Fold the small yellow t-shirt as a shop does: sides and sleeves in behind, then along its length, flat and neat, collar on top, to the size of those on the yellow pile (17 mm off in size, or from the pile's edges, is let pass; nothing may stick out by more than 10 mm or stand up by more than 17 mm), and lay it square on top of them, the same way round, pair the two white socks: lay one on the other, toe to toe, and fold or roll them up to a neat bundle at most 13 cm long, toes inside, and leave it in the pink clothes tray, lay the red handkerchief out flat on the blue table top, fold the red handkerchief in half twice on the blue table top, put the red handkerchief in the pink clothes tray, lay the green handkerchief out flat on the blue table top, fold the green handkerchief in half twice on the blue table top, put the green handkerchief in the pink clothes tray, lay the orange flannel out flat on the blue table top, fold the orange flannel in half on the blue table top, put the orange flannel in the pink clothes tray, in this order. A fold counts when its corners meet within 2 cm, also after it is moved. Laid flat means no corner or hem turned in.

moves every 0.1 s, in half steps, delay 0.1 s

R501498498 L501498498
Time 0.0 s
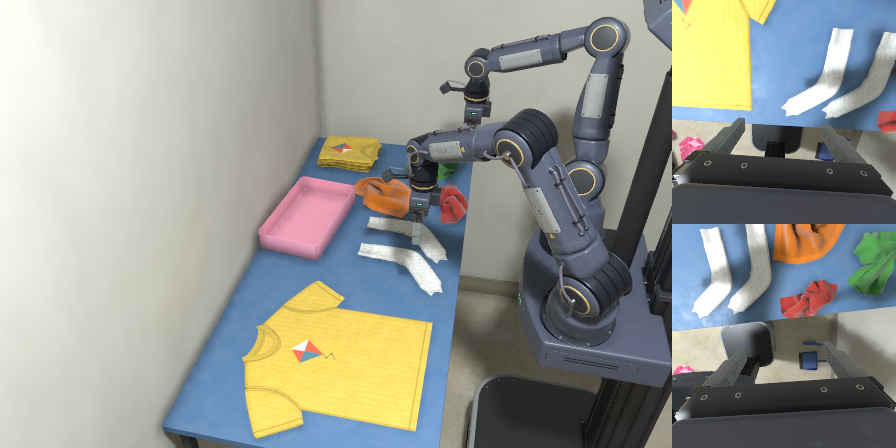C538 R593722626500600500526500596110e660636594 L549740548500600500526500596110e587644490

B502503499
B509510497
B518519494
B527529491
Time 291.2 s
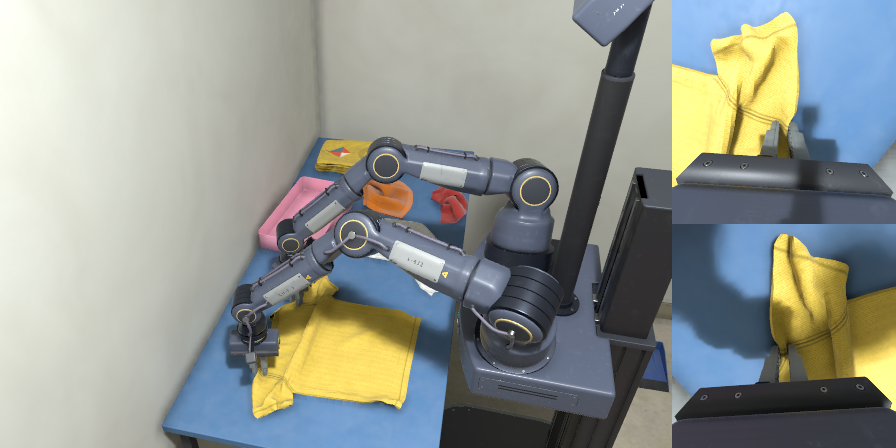C538 R466796540499600500586501449012e527687546 L447795480500600500400500501013e511690482

hold
R504504499500500500494 L504504499500500500494
R504504499500500500494 L505504497500500500494
L507506498501500498493
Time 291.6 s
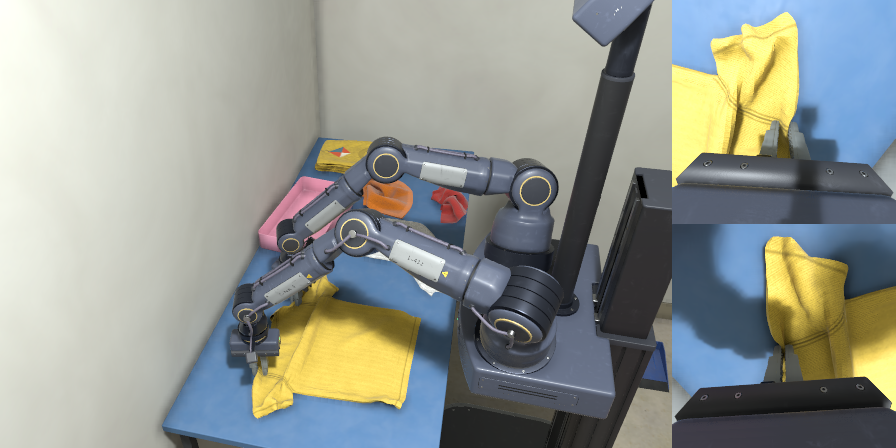C538 R466796540500600500586500449004e527687546 L448795480500600500400500501005e511690482

R504504499 L504506499
hold
hold
hold
L504504499500500500495
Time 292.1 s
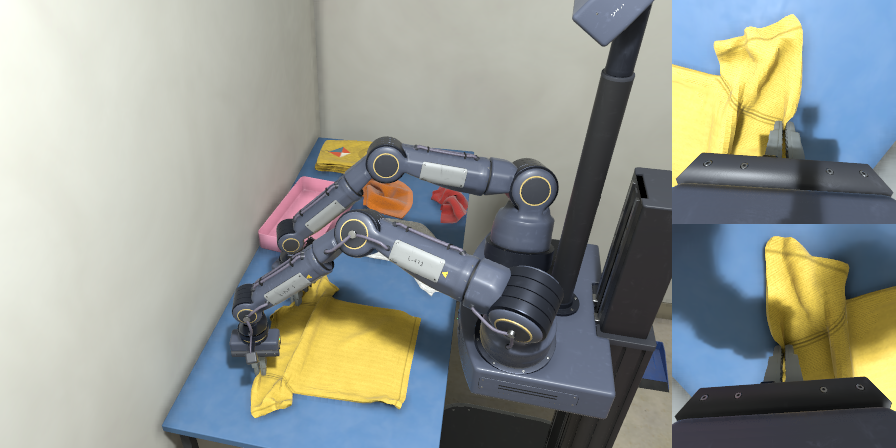C538 R466796540500600500586500449004e527687547 L448795480501600500400501501004e511690482

hold
hold
R502502501 L503502499
R499500504 L498500499
R494494504 L494496498500498500500
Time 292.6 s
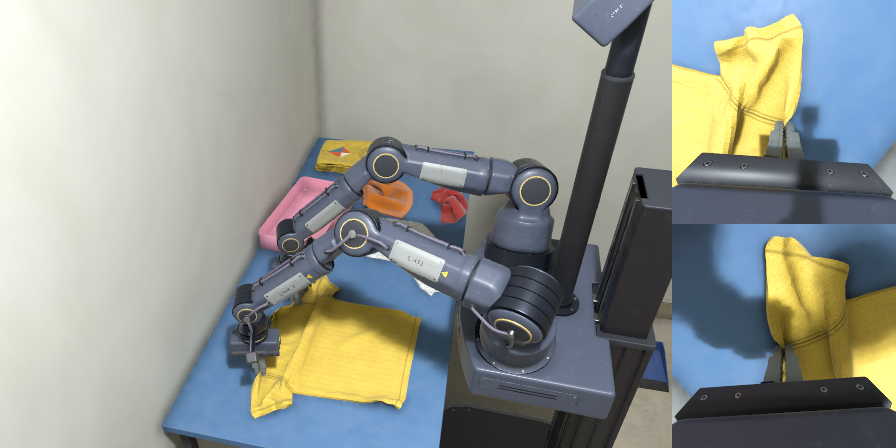C538 R466796540500600500586500449004e527687547 L447795481501600500400501502003e511690482

R491488508 L492490497499498502500
R487486506 L490488499
R487488508 L489488501
R485494506 L487492500
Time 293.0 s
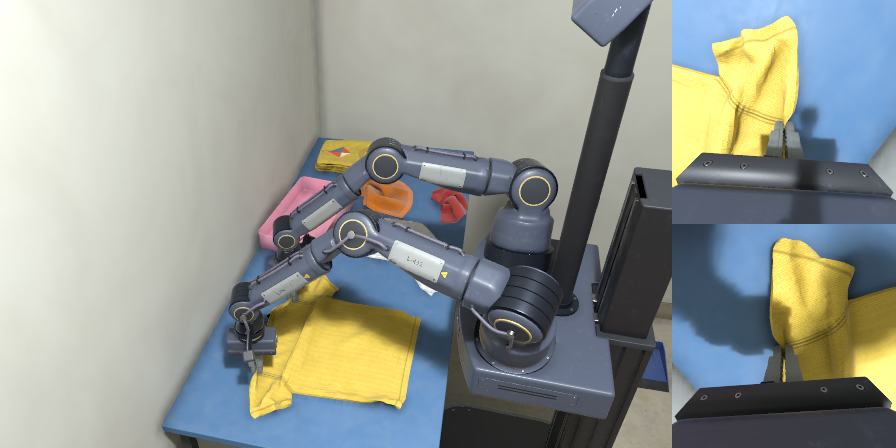C538 R463794541500600500586500449004e527688547 L445794480500600500400500501003e510690481

R485496508 L487496502
R485498508 L485498501
R485498508 L485500501
R483500507 L485500501
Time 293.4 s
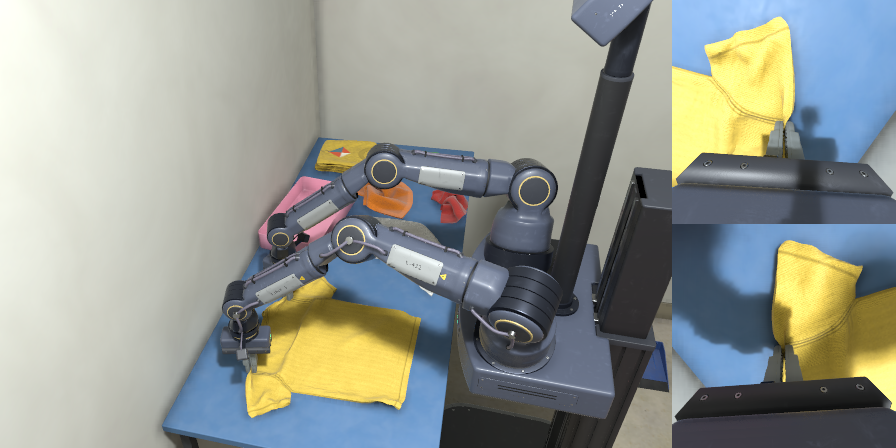C538 R459793543500600500586500449004e526692547 L441793481500600500400500501003e509693479

R483500507 L484498503
R483498507502500501500 L482498502
R483498507 L482500504
R481500506 L482500504
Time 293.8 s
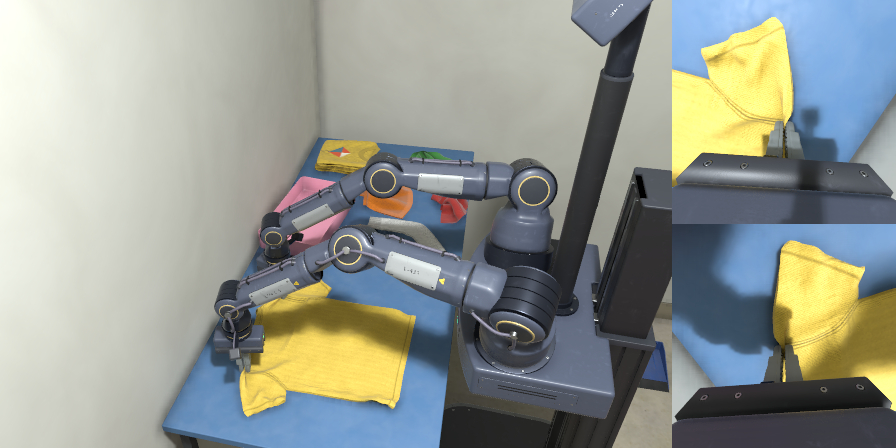C538 R455793544500600501586500449004e526699546 L437793482500600500400500501003e507698476

R484500505 L484498503
R489500502 L489498502
R495498503 L493500502
R499498502
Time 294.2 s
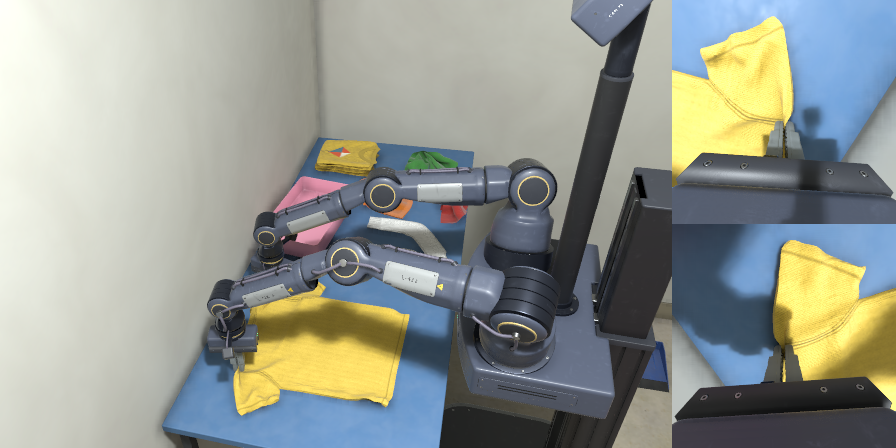C538 R452794545500600501586500449004e526707544 L434794482500600500400500501003e506703473

hold
hold
hold
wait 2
R506498500
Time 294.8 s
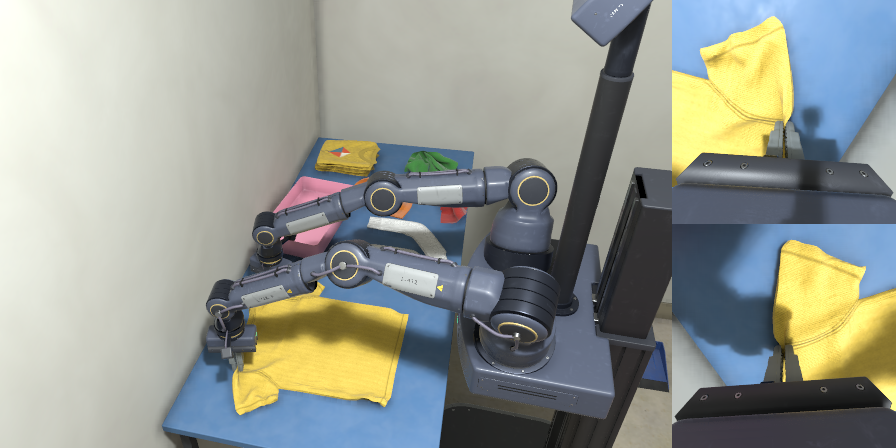C538 R452794545500600501586500449004e526709544 L434794482500600500400500501003e506703473

R508496501
hold
R506498500
hold
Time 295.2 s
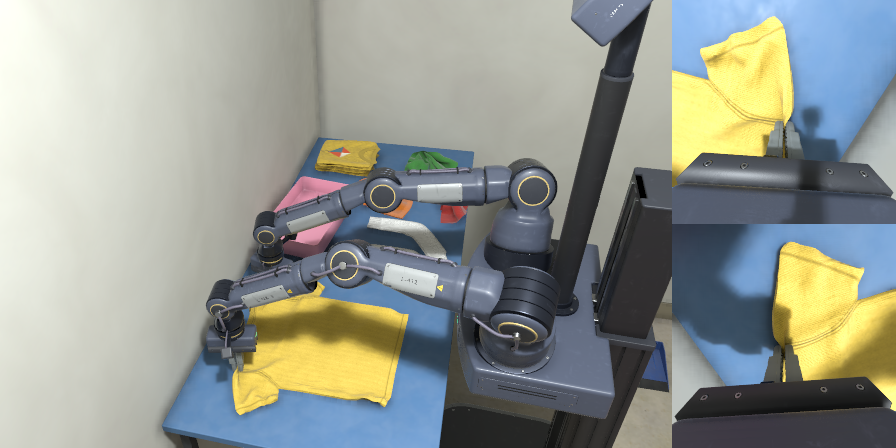C538 R452793545500600501586500449004e526707544 L434794482500600500400500501003e506703473

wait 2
R504496499500500500524 L504496499500500500525
hold
R504496499 L503496499
hold
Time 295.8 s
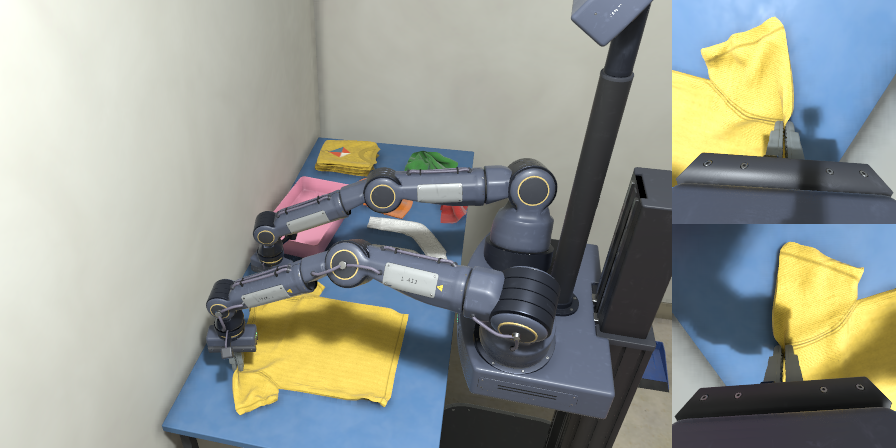C538 R452793545500600501586500449005e526707544 L434793482500600500400500501003e506703473

hold
hold
hold
hold
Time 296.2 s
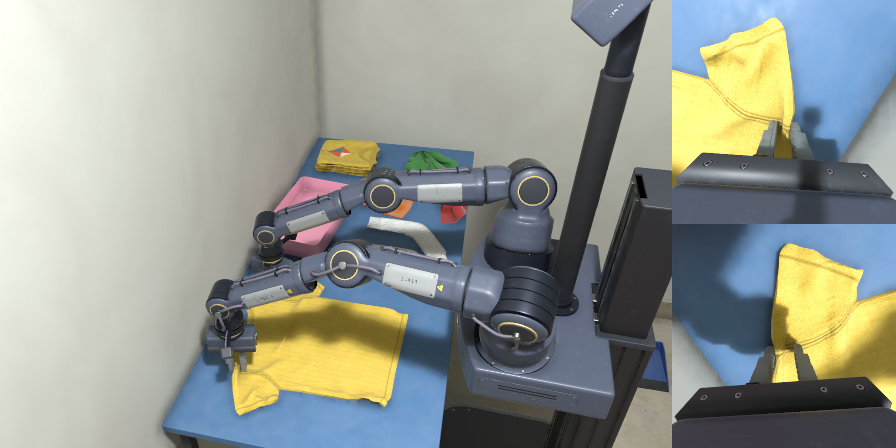C538 R452793546500600501586500449028e526707544 L434793482500600500400500501028e505703473

hold
R502484501 L502484501
R499468502500500500503 L497468501
R497452501 L496452501
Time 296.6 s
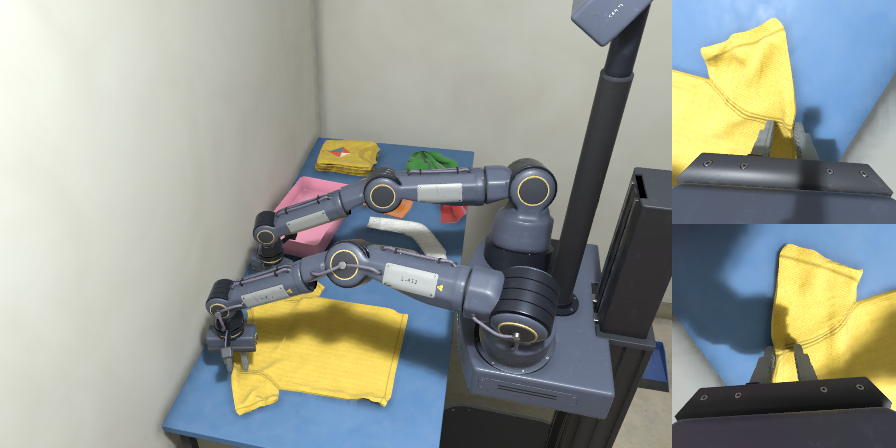C538 R452791546500600501586500449028e526705544 L434791482500600500400500501028e505701473

R497446501500498500504 L496444501500502500504
R499444502500486500500 L499440502500512500500
R504450501500474500506 L506444502500524500506
R507452504500468500500 L510446501500532500500
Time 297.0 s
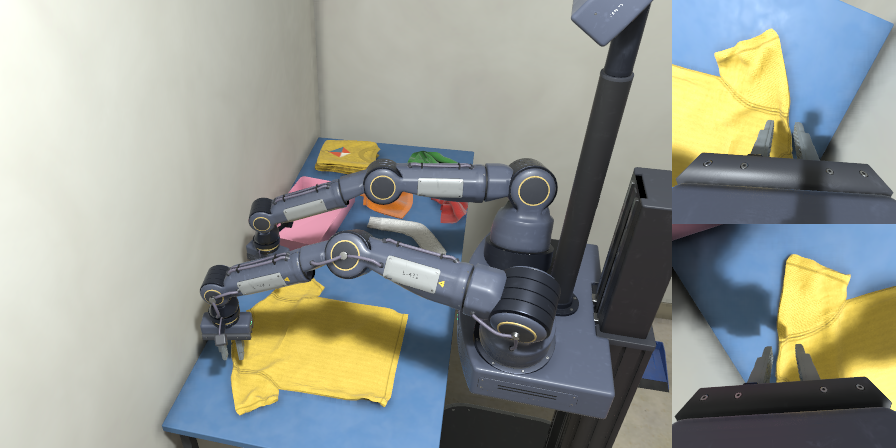C538 R450779546500600501591500458034e526697545 L433779483500600500400500510034e506693474

R508456507500468500500 L515448501500534500500
R509458510498468499500 L518450502500532500500
R511460510498466499504 L520452503500532500504
R513464511500468500500 L524456504500532500500
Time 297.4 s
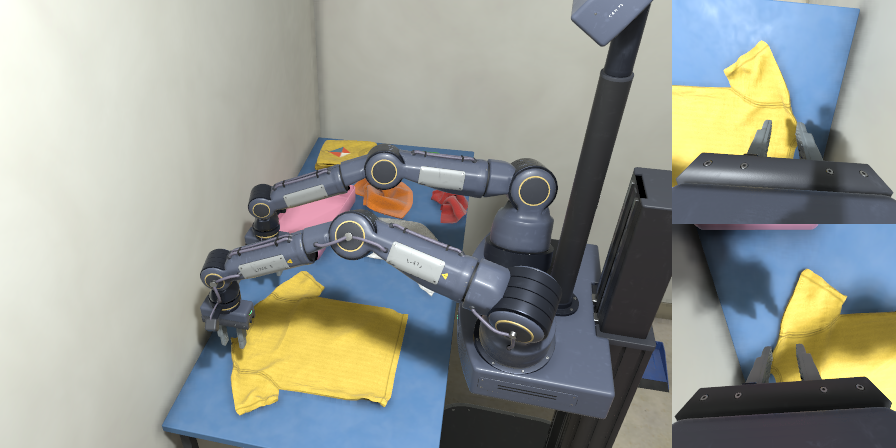C538 R452771548500600500598500481038e527688548 L436769483500600500406500533038e509682476

R516464514500468500500 L530456504500534500500e521456518
R518468515500468500500 L535460503500532500500
R521472518500466500505 L539464503500532500504
R526478517500468500500 L543470504500532500500
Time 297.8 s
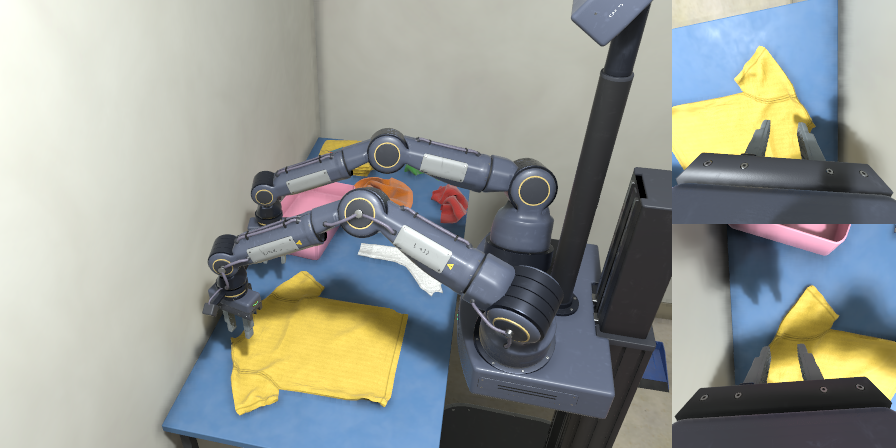C538 R455764551500600500600500505043e529680551 L442760484500600501416499555042e515671479

R527480520500468500500 L547474503500532500500
R528484518500470500500 L549480504500530500500
R528488516500472500500 L552486503500528500503
R525494513500480500500 L544492502500522500500
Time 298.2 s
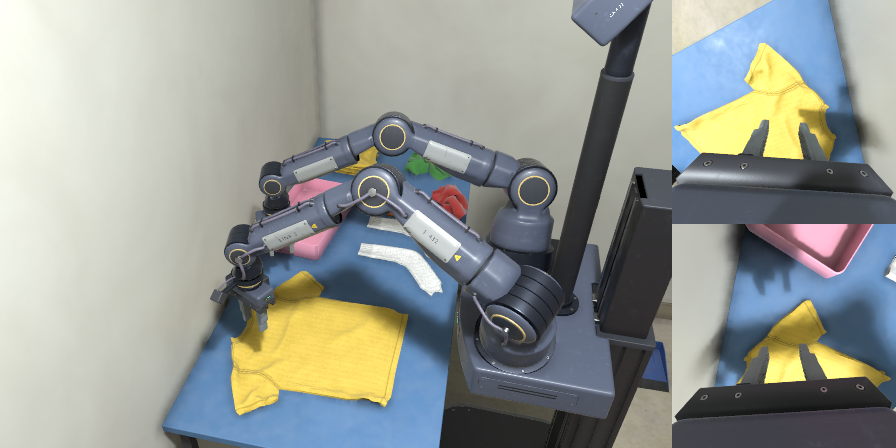C538 R460761555500600500597500525043e533671556 L451757485500600501429499571045e522660481

R520496511500486500503 L531496502498514499500
R511498506500492500500 L517498499498508499500
R504498501
hold
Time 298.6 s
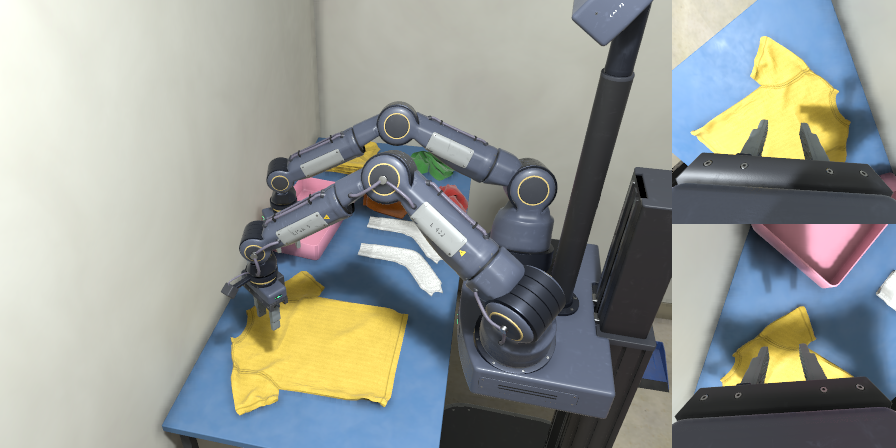C538 R463761557500600500594500534043e534669558 L456756485500600500437500577045e524657481

hold
hold
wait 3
R501500498
hold
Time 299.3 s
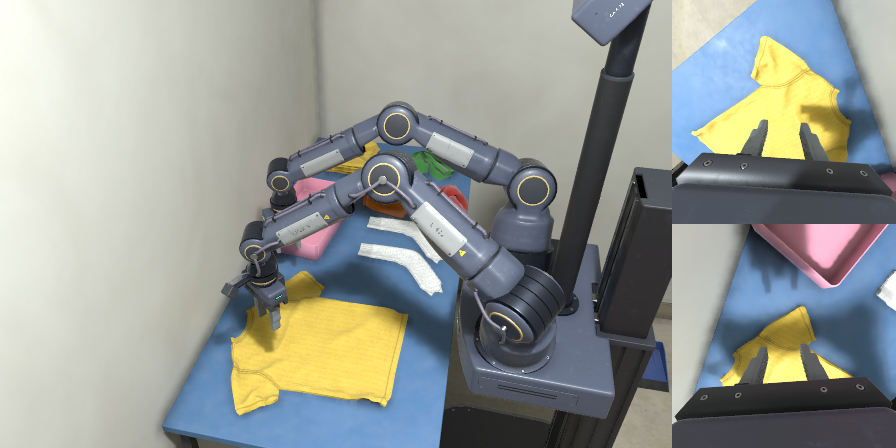C538 R462761556500600500594500534046e534669558 L456756485500600500436500577045e524657481

hold
hold
R504500501500496500500 L515502507500504500500
R505504504500490500500 L531506515500510500500
R508508507500484500500 L549510525502516501500
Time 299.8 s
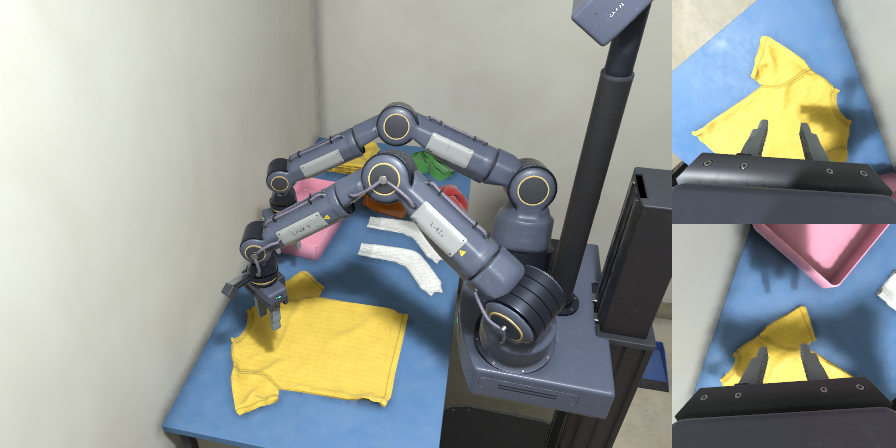C538 R463761556500600500594500535046e534670558 L458757486500600500438500578045e525656482

R509512510500478500500 L564514530502520501500
R509514511500476500500 L575518536500524500500
R511516512500474500500 L581520540498528499500
R511514512500472500500 L581520540499528502500
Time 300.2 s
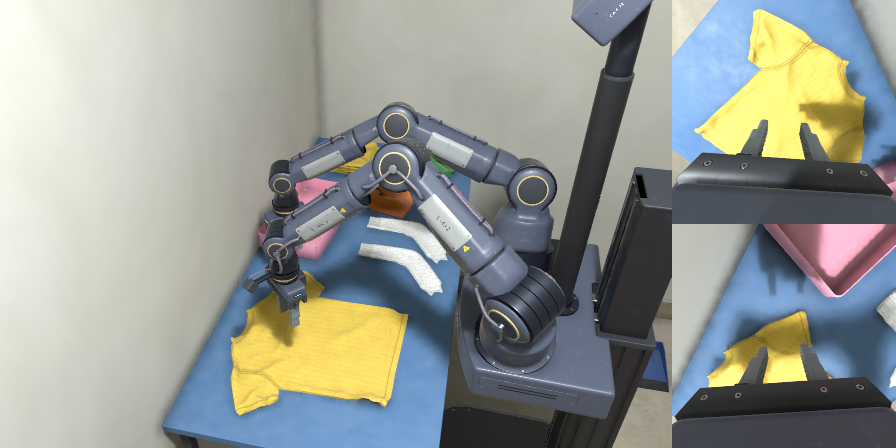C538 R464764559501600500587500550046e535671561 L471760493500600500451500587045e533651485

R511514512499472502500 L584522539500528500500
R511516512499472502500 L584522539500526500500e538490525
R510516514500472500500 L582522538500526500500e537494527
R511516512500472500500 L583522541500528500500
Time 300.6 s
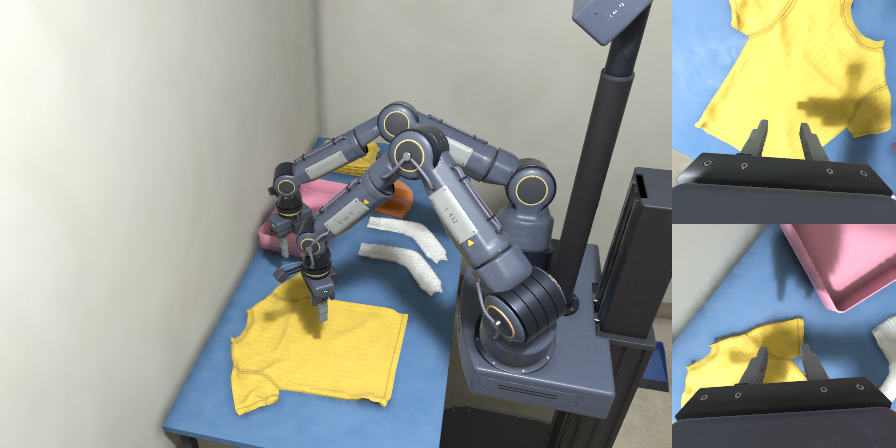C538 R466768561500600499575500567046e535672564 L489765501499600500469499595045e541647490

R511516512500474500500 L581520540500528500500
R511516512502474501500e502514520 L581520540500528500500
R511516512502472501500e502514518 L582520538500528500500
R511514512500474500500 L580520538500526500500
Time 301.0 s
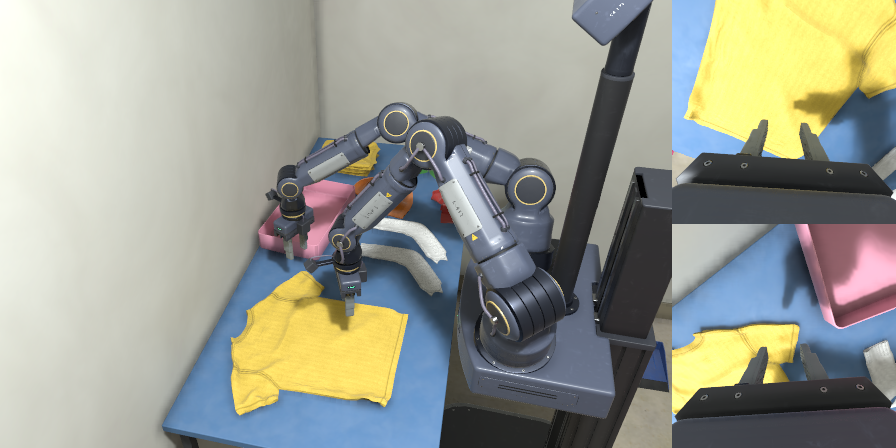C538 R468772564500600500560500580046e536674567 L506770510499600500490500599045e549646495

R509514510500474500500 L582522538500526500500
R509514510500474500500 L580522538500526500500
R511516512500472500500 L582522538501528498500
R511514512500474500500 L576518536501526498500
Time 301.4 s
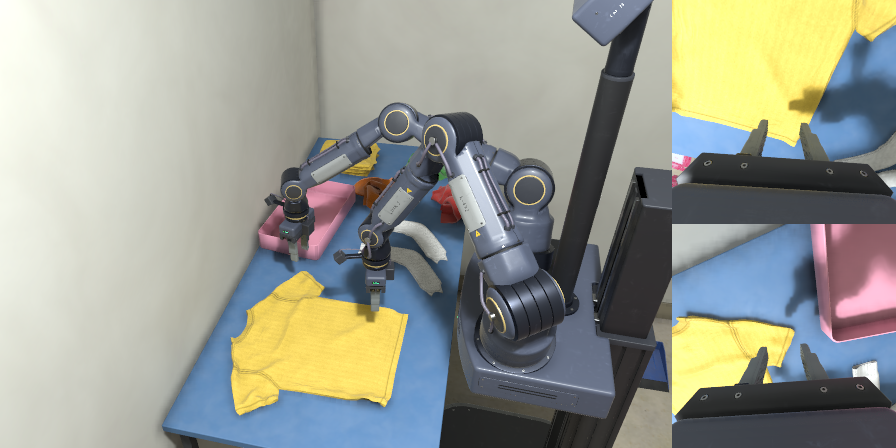C538 R470775567500600500543500590046e537676570 L523775518499600500509500600045e557647500

R509514510500476500500 L571518533500524500500
R506510506500482500500 L555514525500518500500
R505506504500488500500 L539508517500512500500
L520504509
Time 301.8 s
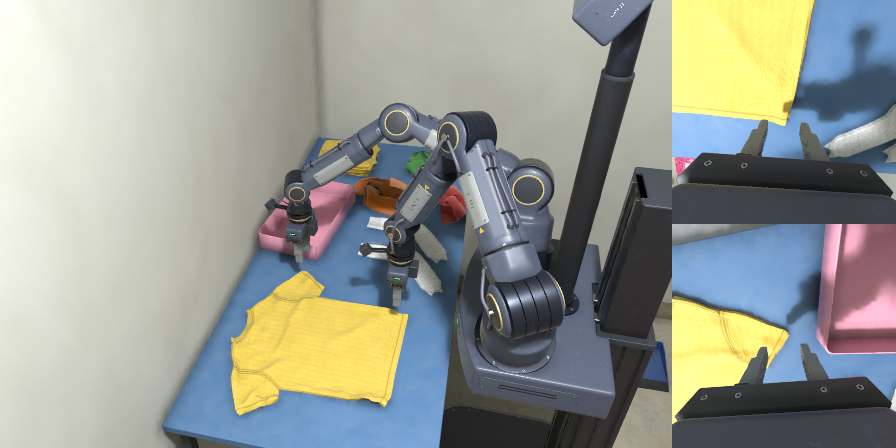C538 R471778569500600499528500596046e537677572 L536778525499600500525500597045e564649504

R503500499
hold
hold
hold
hold
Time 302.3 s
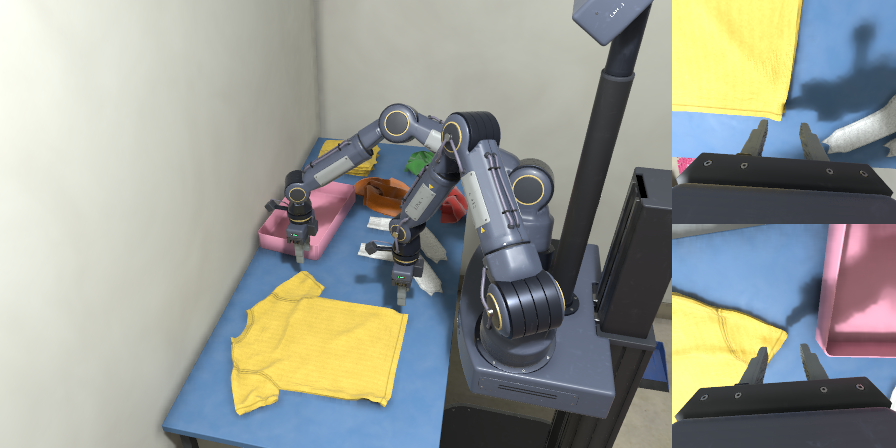C538 R471779570500600499527500596046e537677572 L538779526500600500526500597045e565649504

L499498496
hold
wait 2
R503504499 L501506498
R503512499 L501514498
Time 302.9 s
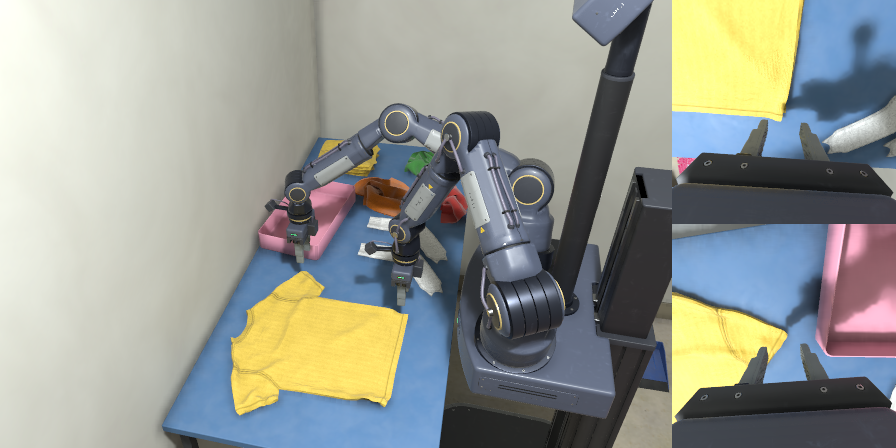C538 R471779570500600499527500596046e537677572 L538779526500600500526500597045e564650504

R503522499 L501522498
R501530498 L501530496
R501534498 L501536496
R501538498 L503538499
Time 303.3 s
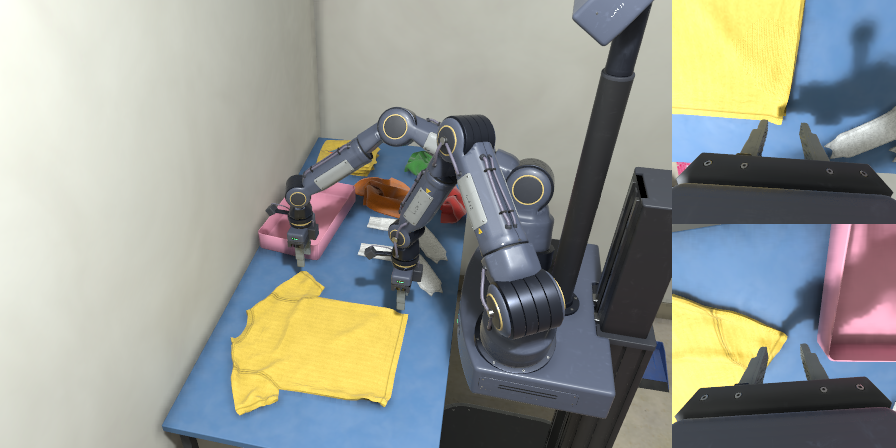C538 R471784570501600499527500596046e536682572 L537784525500600500526500597045e561654506

R502534501 L501536498
R503532499 L501532496
R501524498 L501524496
R501518498 L503518497
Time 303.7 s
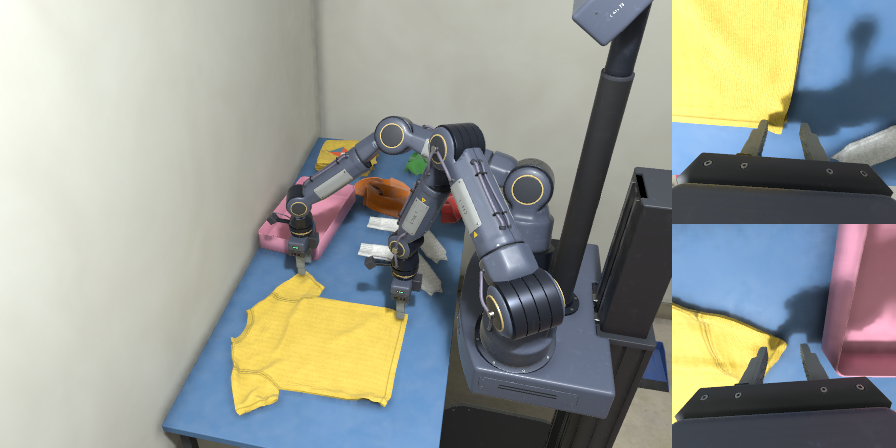C538 R471792570501600499527500596046e534687572 L538792525500600500526500597045e559660509

R503506499 L501508498
hold
R501498498
R501498498
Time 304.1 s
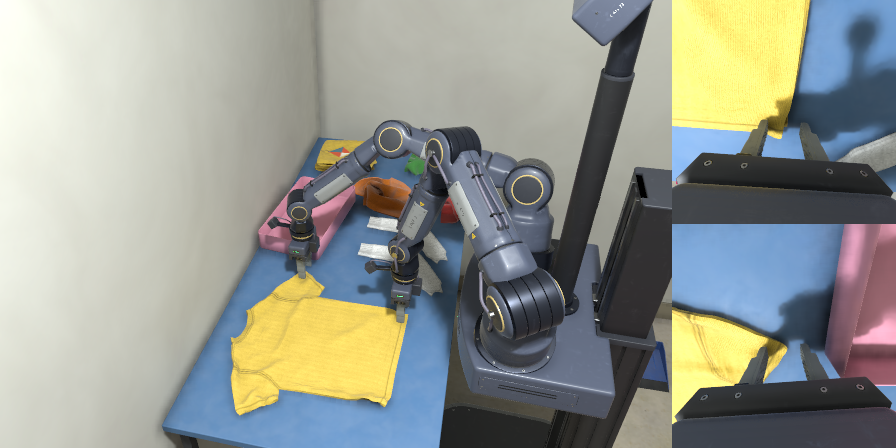C538 R471794570500600499527500596046e534688572 L538794525500600500526500597045e558661509

hold
R501498498 L501500498
R501502498 L503502499
R503504499 L503504499
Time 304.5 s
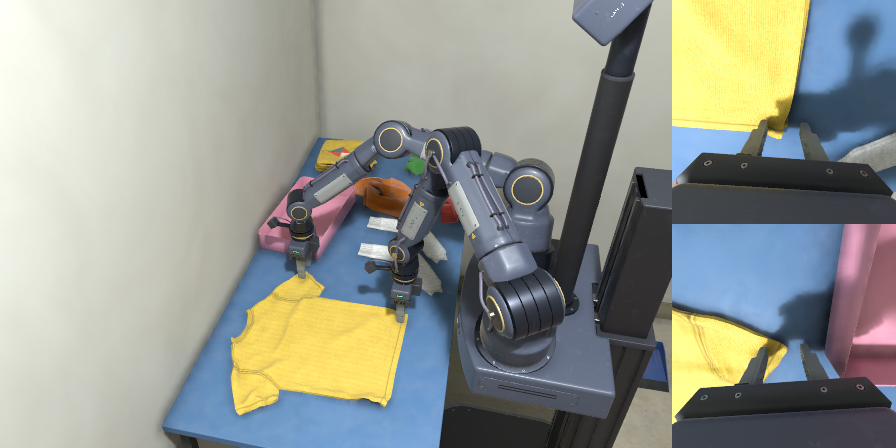C538 R471794570501600499527500596046e534688572 L538794525500600500526500597045e558661510

R503504499 L501504498
R501504498 L501504498
R501504498 L501504498
R503504499 L501504498
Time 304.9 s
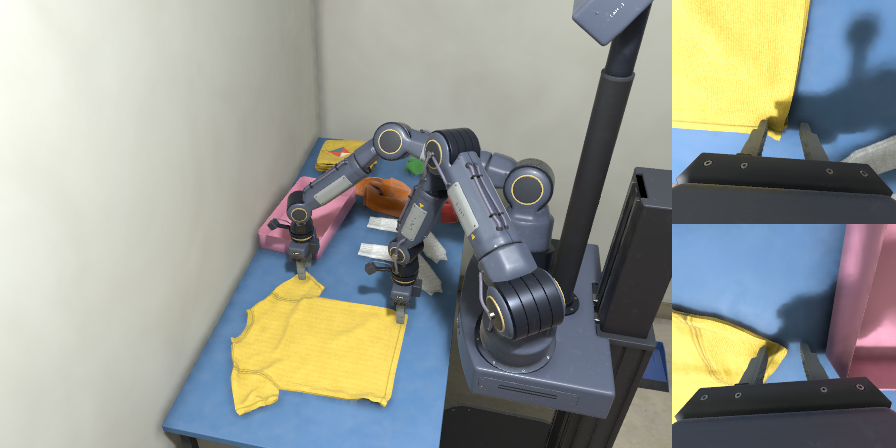C538 R471795570501600499527500596046e534689571 L537795525500600500526500597045e558662510

R503506497 L501504498
R501506496 L503504499
L501504498
R503506499
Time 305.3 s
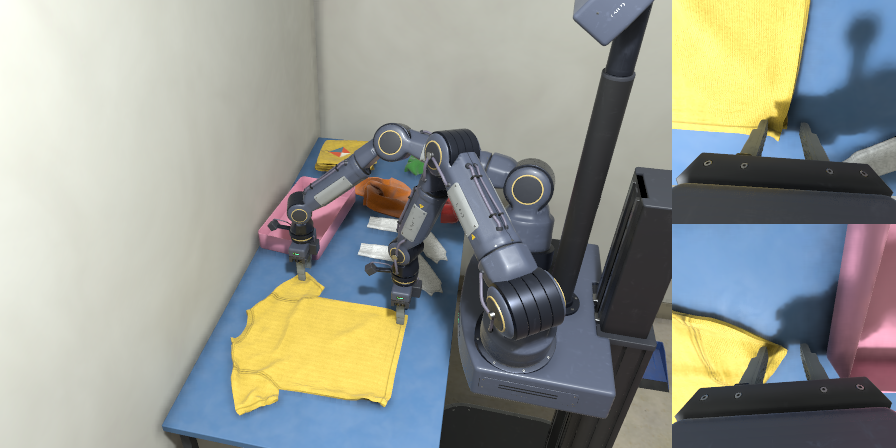C538 R471796570500600499527501596046e534690571 L537795525499600500526501597045e558662510

hold
hold
hold
R503504497502500501496 L501504496503500499496
R501504496
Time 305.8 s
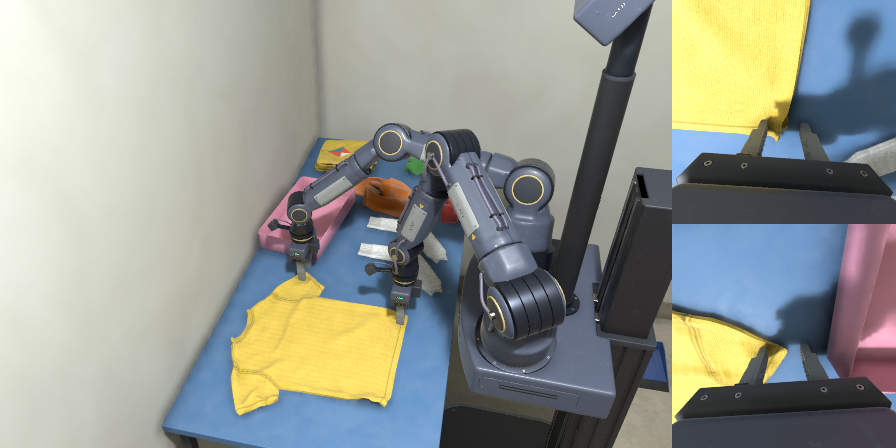C538 R471796570500600499527501596046e534690572 L537795525500600500526500597045e557662510

R502504494503500499492 L500504494502500501493
R503504492
R503504492500498500490 L500504494500500500496
R502504494 L500504494
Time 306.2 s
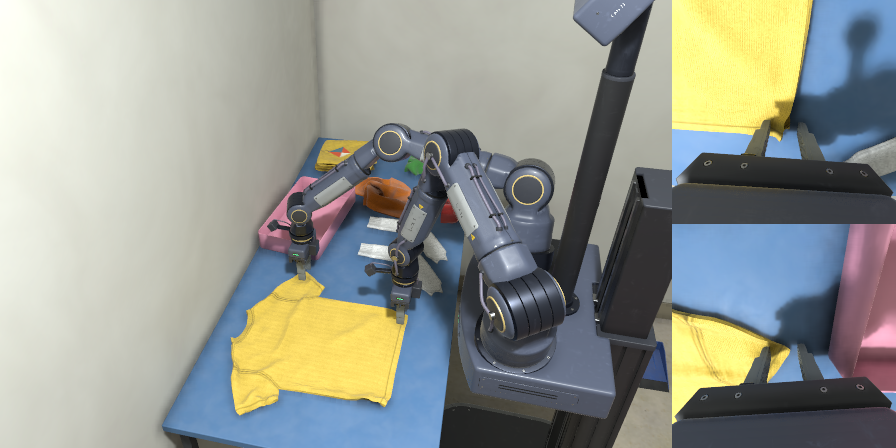C538 R471796569500600499526501597035e534689571 L537795525499600500526501597034e557662510

R502504494501500498496 L500504494503500499497
R503504492 L501502492
R503504492502500501497 L501504492500500500496
R503504492
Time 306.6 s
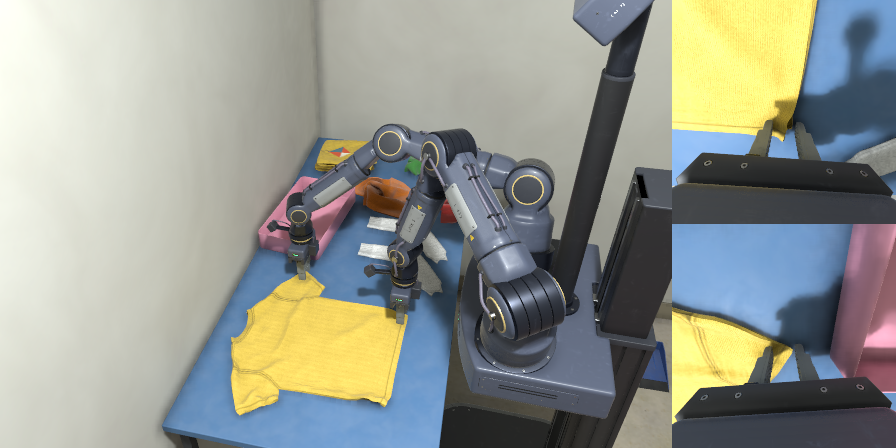C538 R471796569500600499526501596028e534689571 L537795524500600500526500597027e556662509

R502504494500500500497 L501504496500500500497
R501504492501500498500 L500504494
R503504492501500498497 L500504494502500501497
R501506492 L501504492
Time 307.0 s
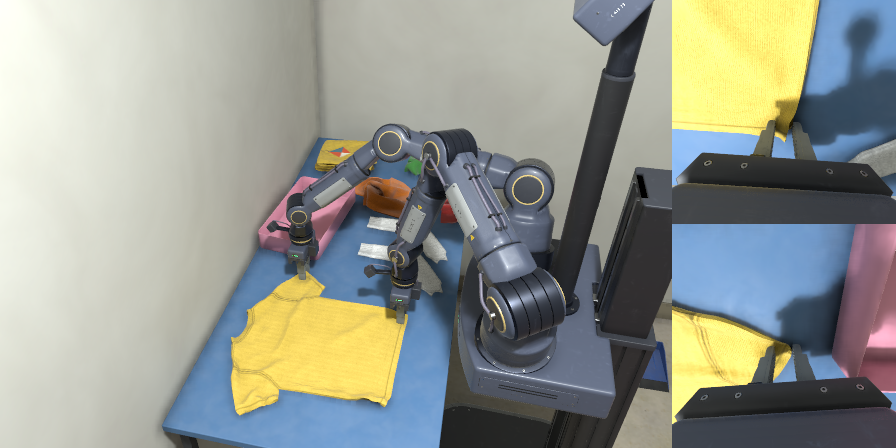C538 R471796568500600499526501596022e533690570 L537795523499600500526500597021e556662509

R502504494500500500496 L500504494500500500497
R503504492 L500504494
R502504494500500500497 L500504494501500498496
R503504492 L501504492
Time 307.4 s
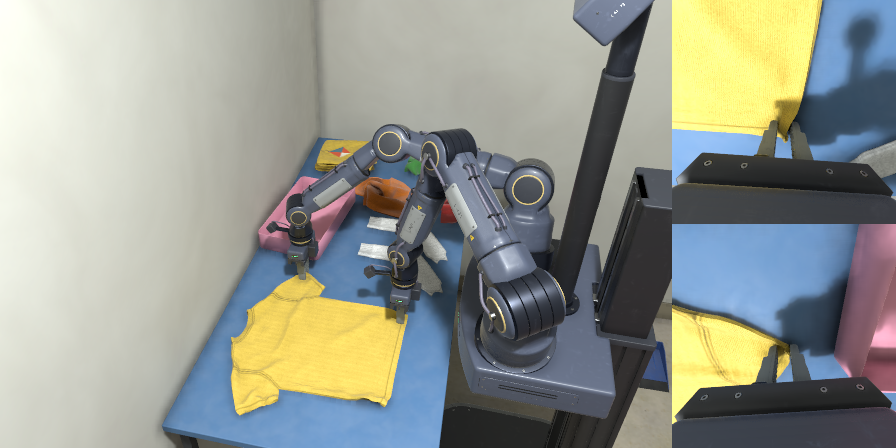C538 R470796567500600499526501596014e533690570 L537795522500600500526500597014e555662509

R501504492503500499493 L501504492500500500493
R502504488503500499493 L499504489500500500493
R501506490500500500495 L499504491
L501504492500500500495
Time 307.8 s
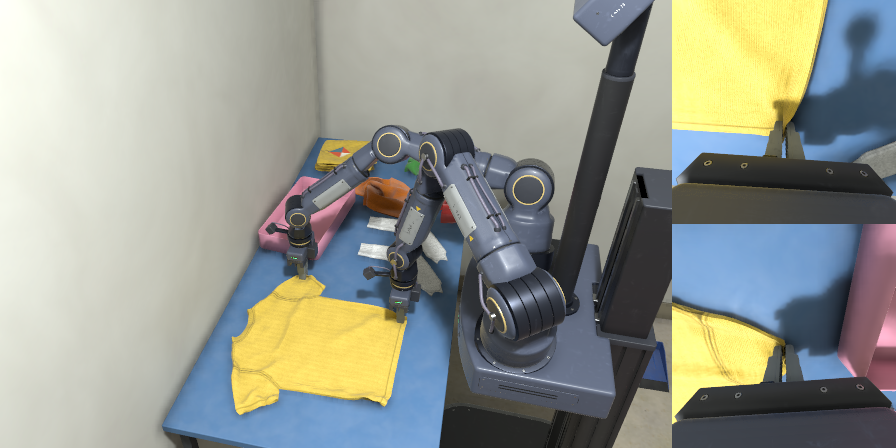C538 R470796566500600500527500596003e533690569 L536795521500600500526500597004e554661508

R502504494
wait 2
R503504497
hold
R503502497 L501502496
R503494497 L501500496
R502484494 L501498496
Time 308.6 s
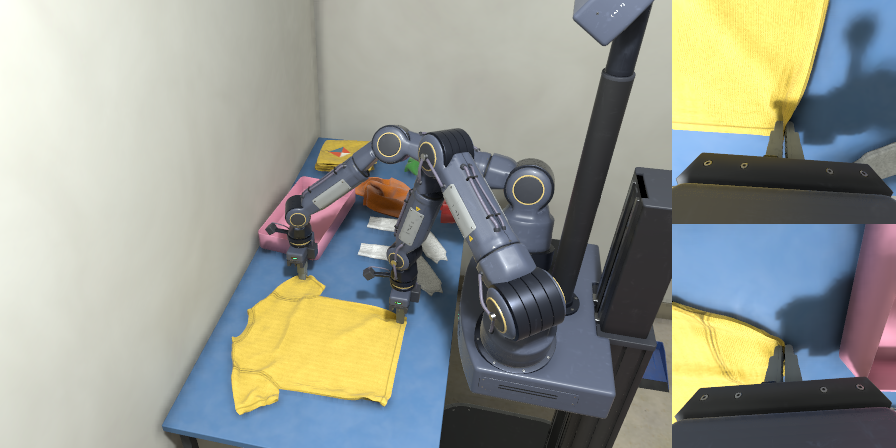C538 R470796566500600500527501596003e533689569 L536795521500600500526500596003e554661508

R501472492 L501494496
R499462491 L502490494
R498458489 L502488494501502498500
R499460485 L502486494
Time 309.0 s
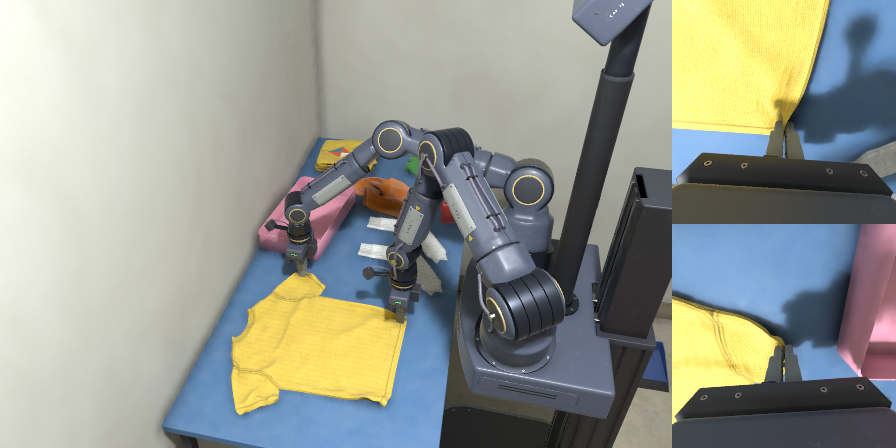C538 R470790564500600499526501596003e534684568 L536794520500600500526500596003e554660507

R497460484502500501500 L500486494503500499500
R498464482 L500488494
R497464478504500501500 L500490494504500499500
R496466473 L498490493504500499500
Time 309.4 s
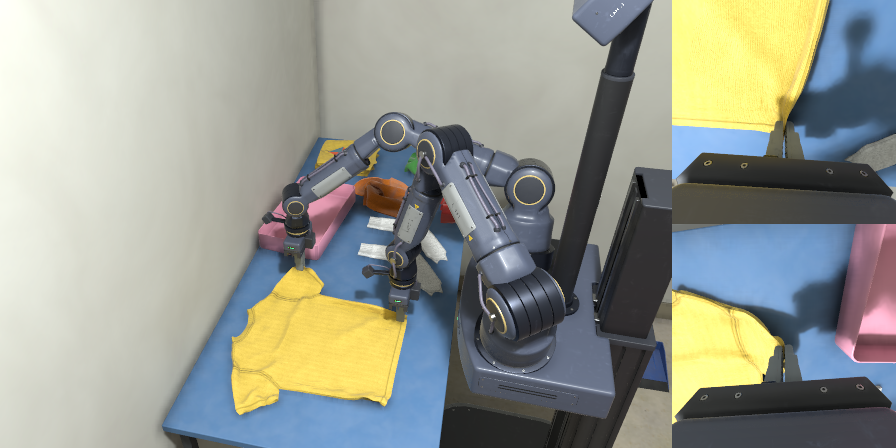C538 R469782561500600500526500596003e534678566 L536791520501600501527499596003e552657505

R493466470504500501500 L499490489504500499500
R496470469504500501500 L499490489504500499500
R494472468506500502500 L499490491507500498500
R492474468505500504500 L499492489509500497500
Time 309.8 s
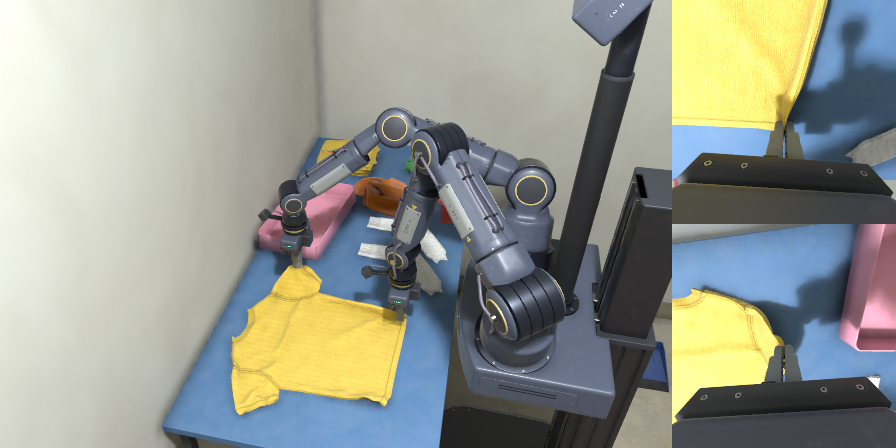C538 R467775554498600504527497596003e534673561 L536789518502600505527494596003e548655501

R493476466505500504500 L499492489509500497500
R493478464505500504500 L499492489509500497500
R493480464506498502500 L498492489511500498500
R491482463508498503500 L498494487509500497500
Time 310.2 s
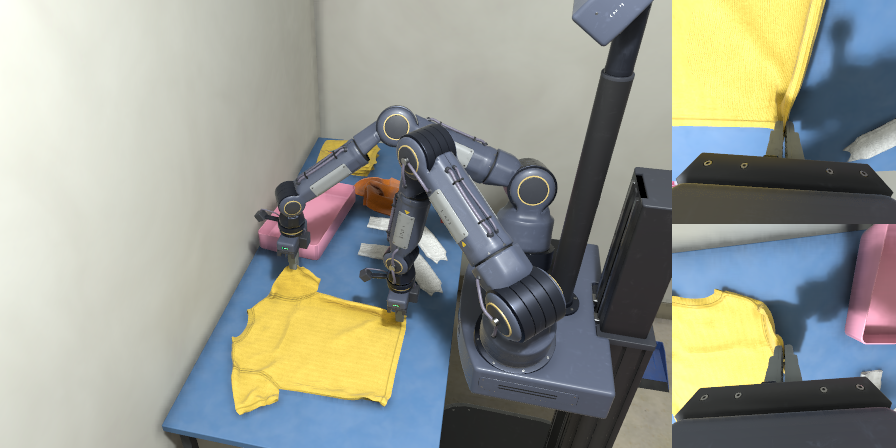C538 R466771548496600507527494596003e533670556 L535788516504599512527488596003e539653493

R492486461507500504500 L498494489509500497500
R494488462505500504500 L499496489509500499500
R492488461505500504500 L499496489509500499500
R492490461505500504500 L499496489509500497500
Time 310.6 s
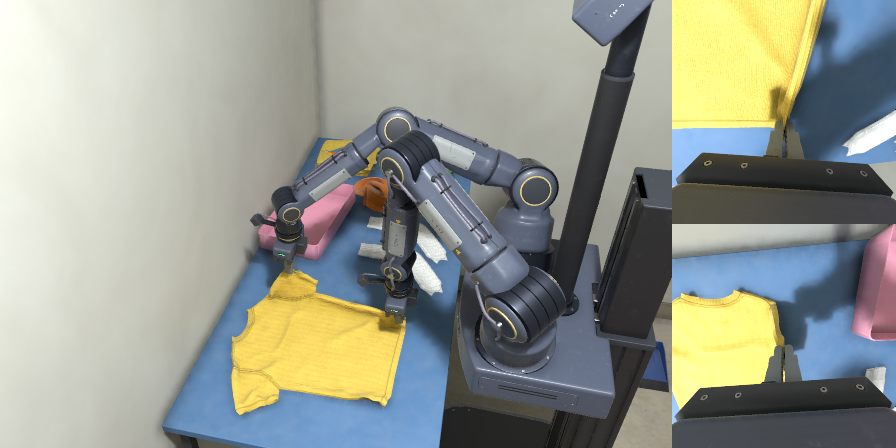C538 R463768540494599512526491596003e532669549 L534787513505598518526481595003e531653486

R492492461508500503500 L498496489509500497500
R490494461508498503500 L498496487509500497500
R491496459505498504500 L500496487511500498500
R492500461505500504500 L499498489511500498500
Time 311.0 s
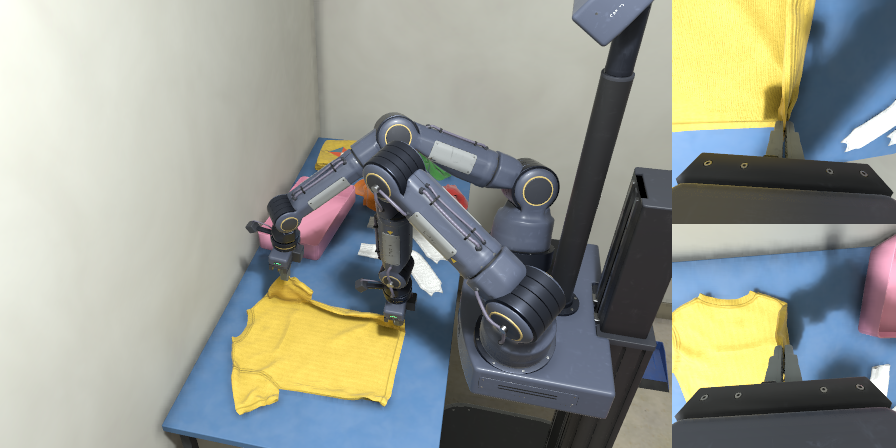C538 R461767532492598516526486596003e531670541 L534786511507597525526474593003e522654476

R492500461505500504500 L499500489509500499500
R493504459507498504500 L499500489509500499500
R492504461507498504500 L498500489509500497500
R492506461505500504500 L498500489509500497500
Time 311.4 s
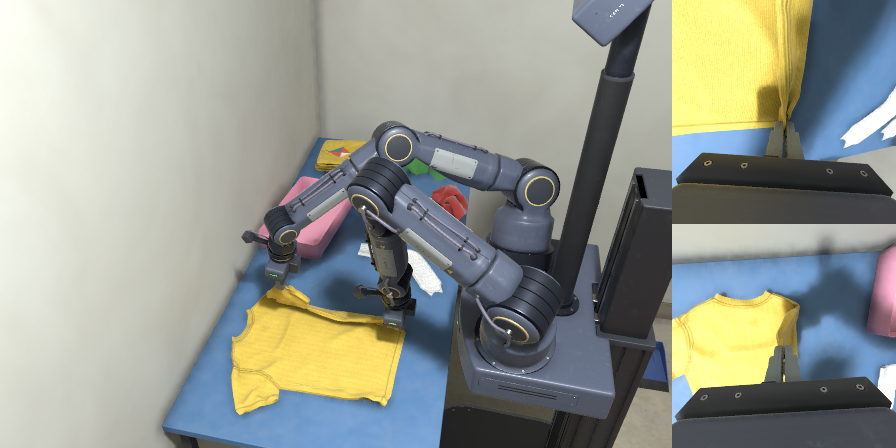C538 R459767524488597520526483595003e530672533 L533786509509595531525467591003e515658466

R491506463505500504500 L499500489509500497500
R493510464507498504500 L499500489509500497500
R493514464507498504500 L499502489511500498500
R494518466506500502500 L499504491511500498500
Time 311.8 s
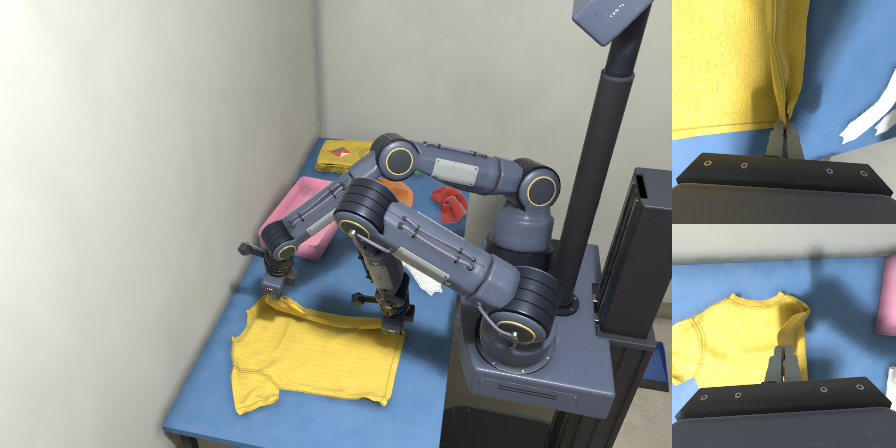C538 R457770516486596524526480595003e530676526 L532787506511592538525461589003e509662455

R494518466506500502500 L499504491509500497500
R494520468507498504500 L501504492509500497500
R493522470507498504500 L501506492511500498500
R494526473507498504500 L501506492511500498500
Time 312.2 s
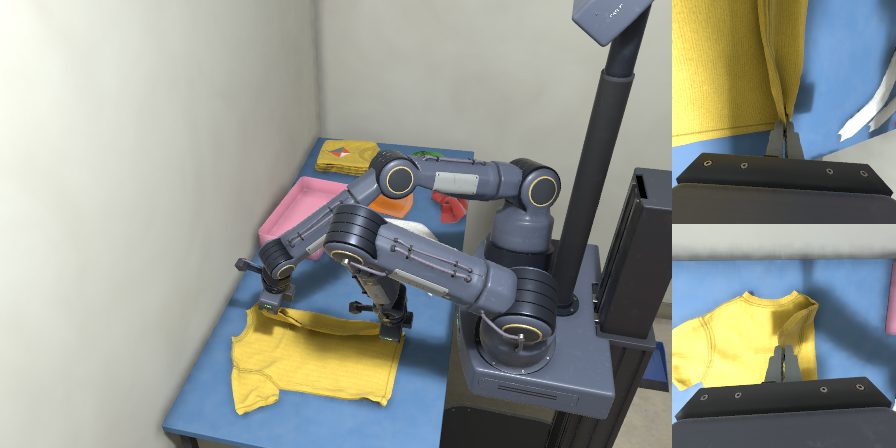C538 R455774509484594529526476594003e529684518 L532788504513589545524454585003e505668444

R496528473507498504500 L501506492509500497500
R498530476507498504500 L500508494509500497500
R498532482505498504500 L501508496511500499500
R497534484503498503500 L499508496509500499500
